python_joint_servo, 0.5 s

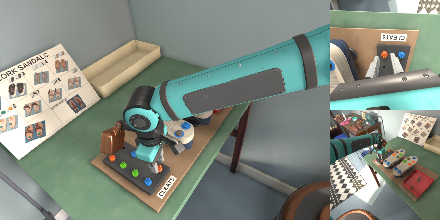R joints -38 11 101 0 67 11, 603 419 62, 0 0 -100, -44 90 0, 32. Camera 280 603 610, 59 -44 -67, -67 -74 -10
arm.servo_j([-0.658, 0.191, 1.770, 0.000, 1.177, 0.197])
arm.gripper.move(0.032)

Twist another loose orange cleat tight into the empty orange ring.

arm.servo_j([-0.656, 0.196, 1.786, 0.001, 1.155, 0.194])
